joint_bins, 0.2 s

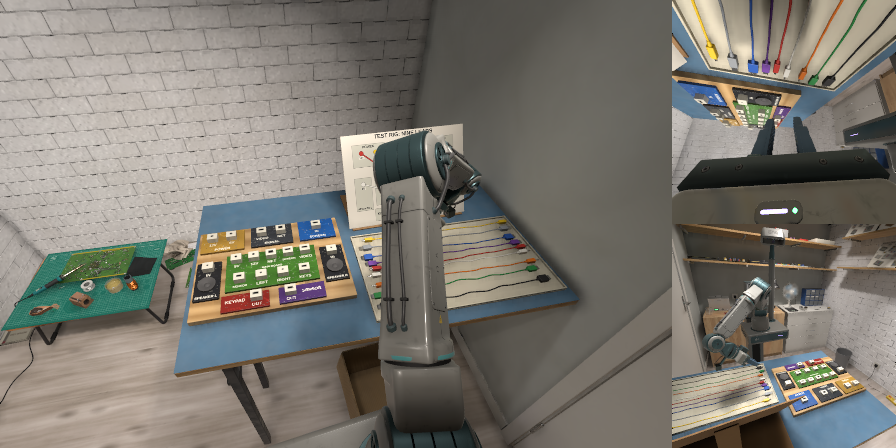R joints 14 55 -37 82 55 98 12, 533 -189 945, -6 72 -69, -98 -19 -11, 26. Torso joints 531. Base. Head -16 43. Camera 4 127 1549, 70 -20 -68, -28 -96 0

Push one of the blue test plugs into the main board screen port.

134 142 135 113 147 130 155 61 128 128 128 128 128 128
